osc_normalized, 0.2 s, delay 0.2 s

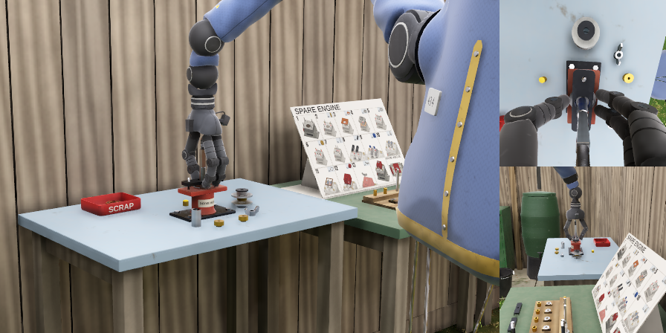R 392 -836 898, 0 0 -100, -43 90 0, 43, tips 0 -34 177, 15 32 178, -15 32 178. Base. Camera 773 1176 1322, -24 -95 -19, -97 24 1

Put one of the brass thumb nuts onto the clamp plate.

[-0.006, -0.005, 0.074, 0.000, 0.000, 0.000, 0.40, 0.000, 0.000, 0.000, 0.000, 0.000, 0.000, 0.000, 0.000, 0.000, 0.000, 0.000, 0.000]
